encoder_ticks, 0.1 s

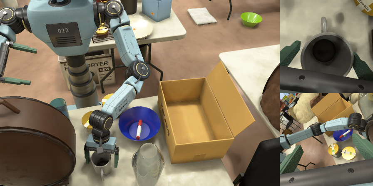R joints 62 30 -23 105 -73 84 2, 421 -71 452, -1 92 -39, 91 -15 -39, 110. L joints 58 18 -59 67 -134 74 24, 613 121 62, 36 -11 -93, -28 -96 1, 110. Torso joints 229. Camera 1060 217 967, -67 10 -74, 14 99 0
2759,2384,1785,3245,1218,3003,2075,110,2704,2254,1373,2813,522,2887,2323,110,229

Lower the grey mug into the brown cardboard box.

2759,2384,1785,3245,1218,3003,2075,110,2704,2254,1373,2814,522,2887,2323,70,229
